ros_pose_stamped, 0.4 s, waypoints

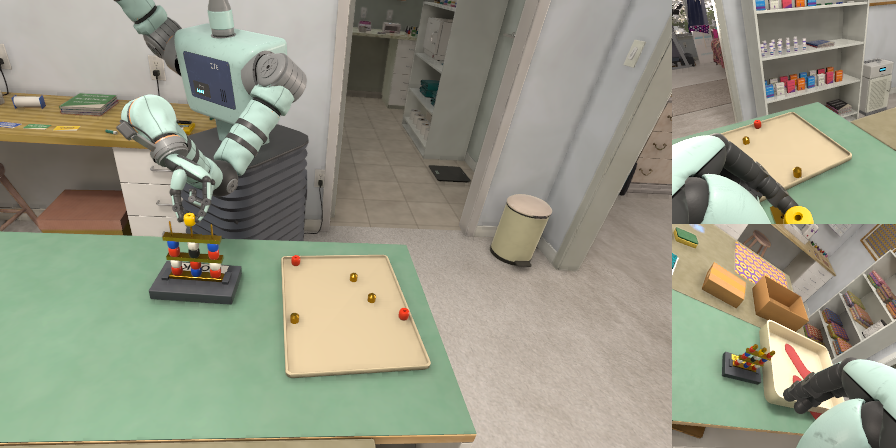R 405 3 474, 0 0 -100, 100 0 0, 81, tips 13 -10 103, 18 89 104, 3 90 105. L 519 420 159, 53 37 -76, 57 -82 0, 7, tips 13 -25 104, 13 -53 105, 5 -38 54. Base. Camera 882 936 536, -73 -44 -53, -56 82 9
right_pose: {position: {x: 0.4054, y: 0.0034, z: 0.4739}, orientation: {x: 0.707, y: 0.707, z: 0.001, w: 0.000}}
right_gripper: {position: 0.0806}
right_thumb: {thumb_x: 0.0126, thumb_y: -0.0103, thumb_z: 0.1033}
right_index: {index_x: 0.0178, index_y: 0.0890, index_z: 0.1043}
right_middle: {middle_x: 0.0034, middle_y: 0.0896, middle_z: 0.1053}
left_pose: {position: {x: 0.5186, y: 0.4200, z: 0.1595}, orientation: {x: -0.897, y: -0.278, z: -0.327, w: 0.103}}
left_gripper: {position: 0.0071}
left_thumb: {thumb_x: 0.0130, thumb_y: -0.0255, thumb_z: 0.1043}
left_index: {index_x: 0.0128, index_y: -0.0527, index_z: 0.1051}
left_middle: {middle_x: 0.0055, middle_y: -0.0376, middle_z: 0.0540}
base: {forward: 0.0000, left: 0.0000, turn_left: 0.000}

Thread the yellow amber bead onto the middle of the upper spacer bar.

right_pose: {position: {x: 0.4056, y: 0.0034, z: 0.4738}, orientation: {x: 0.707, y: 0.707, z: 0.001, w: 0.000}}
left_pose: {position: {x: 0.5187, y: 0.4204, z: 0.1390}, orientation: {x: -0.897, y: -0.278, z: -0.327, w: 0.103}}
left_gripper: {position: 0.0000}
left_thumb: {thumb_x: 0.0134, thumb_y: -0.0317, thumb_z: 0.1029}
left_index: {index_x: 0.0140, index_y: -0.0465, index_z: 0.1037}
left_middle: {middle_x: 0.0054, middle_y: -0.0376, middle_z: 0.0539}
